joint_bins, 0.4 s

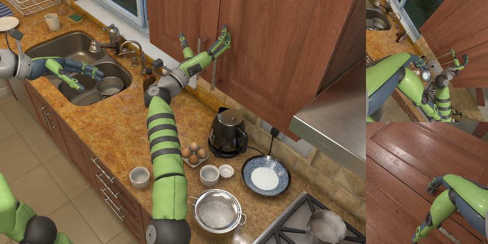R joints -32 41 31 59 44 -55 -7, 730 174 1671, 77 61 20, 55 -79 28, 118, tips 15 -28 141, 23 111 144, 7 106 143. L joints -46 -26 0 85 -32 76 112, 362 221 1657, 51 -80 -31, -67 -60 44, 118, tips 15 27 141, 23 -110 144, 6 -110 144. Torso joints 525. Camera 79 -444 2233, 47 50 -73, 74 -67 1

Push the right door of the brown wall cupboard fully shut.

131 96 132 186 131 102 147 255 128 128 128 128 128 128 128 128 128 128 128 129 128 128 128 128 255 128 128 128 128 128 128 128 128 128 128
